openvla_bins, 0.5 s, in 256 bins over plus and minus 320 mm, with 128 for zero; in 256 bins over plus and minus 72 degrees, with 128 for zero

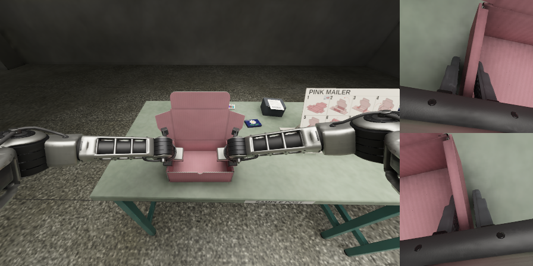R 125 114 623, 4 32 95, 100 -4 -3, 21. L -122 113 623, -3 32 95, 100 4 2, 21. Base. Head 0 43. Camera 528, 0 -74 -68

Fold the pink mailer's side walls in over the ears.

128 120 121 128 124 132 48 128 120 120 128 132 124 50 128 128 128 128 128
